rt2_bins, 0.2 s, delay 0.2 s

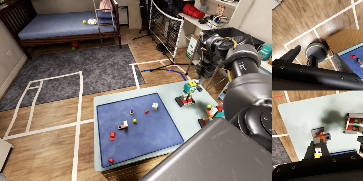R 417 -770 197, 0 0 -100, -96 27 1, 19. L 399 320 299, 0 -1 -100, 48 -88 1, 110. Base. Camera 117 -45 778, 58 -39 -72, -56 -83 0

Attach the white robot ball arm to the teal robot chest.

0 128 128 124 128 128 128 254 128 128 128 128 128 128 0 128 128 128
